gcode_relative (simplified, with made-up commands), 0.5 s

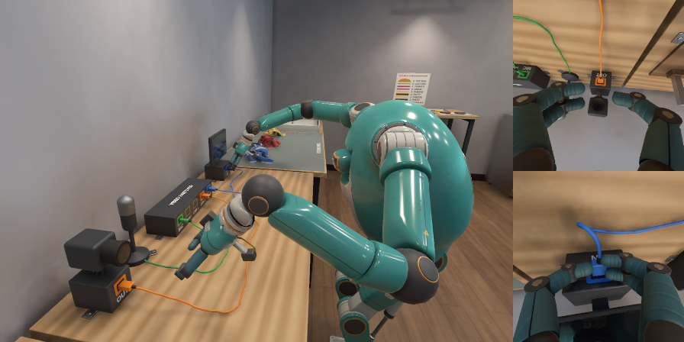R 656 -297 47, 45 15 -88, -9 99 12, 12, tips 0 -15 130, 12 11 129, -12 16 133. L 502 539 148, 68 -9 -73, 5 100 -7, 35, tips 0 26 129, 12 -25 130, -12 -26 131. Base. Camera 269 982 518, 19 -92 -34, -98 -20 0

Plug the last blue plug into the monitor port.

T1 G91 G1 X-11.3 Y0.5 Z0.8 A0.0 B0.0 C0.0 S0.0
T2 G91 G1 X0.0 Y0.0 Z0.0 A0.0 B0.0 C0.0 S34.8
M100 (base) 0.5 0.0 0.0
